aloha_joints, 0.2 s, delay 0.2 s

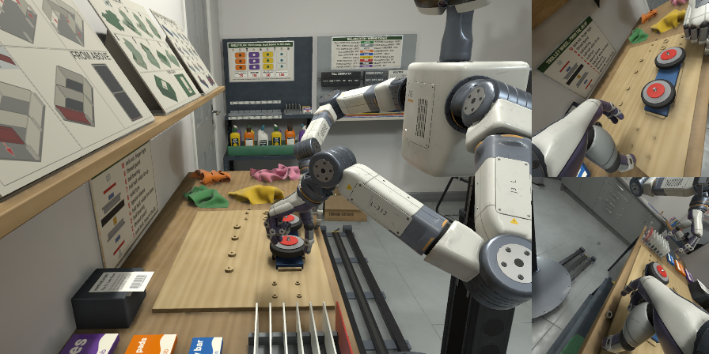R joints 69 60 -101 121 88 -39 -38, 368 -141 43, 0 0 -100, 0 100 0, 55, tips 15 -1 124, 15 94 125, 6 44 75, -10 40 66, -22 39 59. L joints 21 46 -19 122 57 -79 0, 479 212 136, 0 0 -100, -77 64 0, 64, tips 15 -7 125, 24 -86 126, 6 -87 126, -10 -40 66, -21 -39 59. Torso joints 759. Base. Camera 550 966 522, -2 -96 -29, -100 3 -2
[0.364, 0.801, -0.340, 2.127, 0.988, -1.379, 0.003, 0.67, 0.015, -0.007, 0.125, 0.024, -0.086, 0.126, 0.006, -0.087, 0.126, -0.010, -0.040, 0.066, -0.021, -0.039, 0.059, 1.212, 1.052, -1.767, 2.105, 1.544, -0.681, -0.669, 0.58, 0.015, -0.001, 0.124, 0.015, 0.094, 0.125, 0.006, 0.044, 0.075, -0.010, 0.040, 0.066, -0.022, 0.039, 0.059, 0.759, 0.000, 0.000, 0.000]

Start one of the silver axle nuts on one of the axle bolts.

[0.364, 0.801, -0.340, 2.127, 0.988, -1.379, 0.003, 0.67, 0.015, -0.007, 0.125, 0.024, -0.086, 0.126, 0.006, -0.087, 0.126, -0.010, -0.040, 0.066, -0.021, -0.039, 0.059, 1.191, 1.049, -1.774, 2.097, 1.501, -0.653, -0.628, 0.30, 0.016, 0.016, 0.107, 0.017, 0.074, 0.108, 0.006, 0.044, 0.075, -0.010, 0.040, 0.066, -0.022, 0.039, 0.059, 0.759, 0.000, 0.000, 0.000]
